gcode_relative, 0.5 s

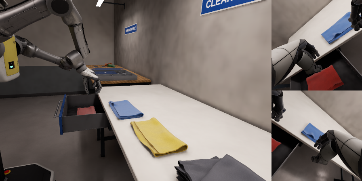R 563 -111 952, -5 0 -100, 100 0 -5, 35, tips 14 25 134, 25 76 135, 6 76 136, -11 78 132. L 563 85 952, -5 0 -100, -100 0 5, 36, tips 14 -25 134, 25 -77 136, 6 -77 135, -12 -77 131. Base. Camera 479 -1161 1227, 33 91 -24, 94 -33 3

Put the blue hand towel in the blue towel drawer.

T1 G91 G1 X0.0 Y-0.9 Z-0.1 A0.1 B0.0 C0.0 S35.0
T2 G91 G1 X0.0 Y-0.9 Z0.1
M100 (base) -0.2 -109.8 -0.1
